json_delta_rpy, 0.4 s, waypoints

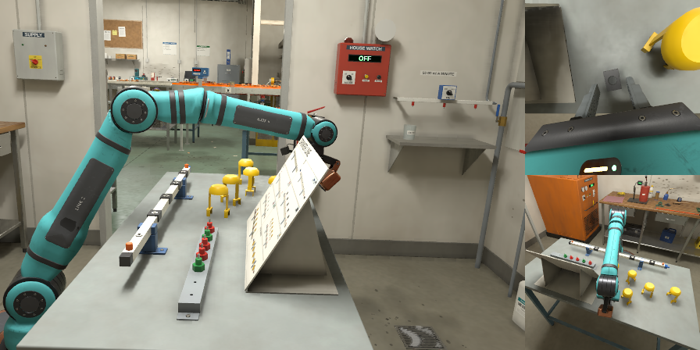R 760 315 50, -28 -11 -96, -35 94 0, 48. Camera 865 -1007 446, -16 96 -24, 98 17 4

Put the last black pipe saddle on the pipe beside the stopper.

{"arm": {"position": {"x": -7.2, "y": -2.7, "z": -31.8}, "rotation": {"roll": 0.1, "pitch": -0.4, "yaw": -1.0}}}
